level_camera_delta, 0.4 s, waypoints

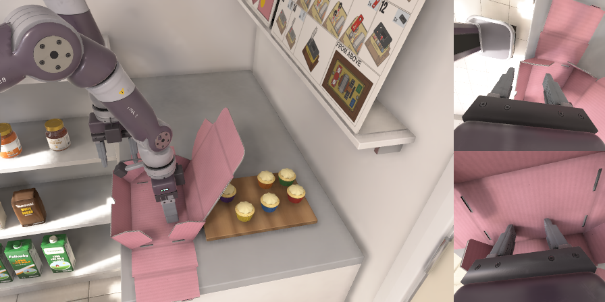R -110 667 607, 10 99 2, -23 0 97, 60. L -236 581 682, 2 100 -2, 97 -1 26, 60. Base. Camera 683, 2 63 78, 100 -4 0

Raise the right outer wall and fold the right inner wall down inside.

R500507498500500500501 L497499499503503501500 B500500500
